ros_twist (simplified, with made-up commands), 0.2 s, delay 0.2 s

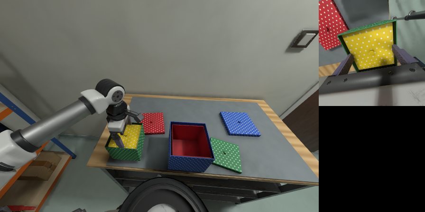R 516 176 157, 0 1 -100, -100 0 0, 107. Base. Camera 253 7 587, 72 6 -69, 8 -100 0

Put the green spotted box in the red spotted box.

twist: {linear: {x: 0.015, y: -0.115, z: 0.214}, angular: {x: 0.00, y: 0.00, z: 0.00}}
gripper: {position: 0.110}
cmd_vel: {linear: {x: 0.000, y: 0.000}, angular: {z: 0.00}}
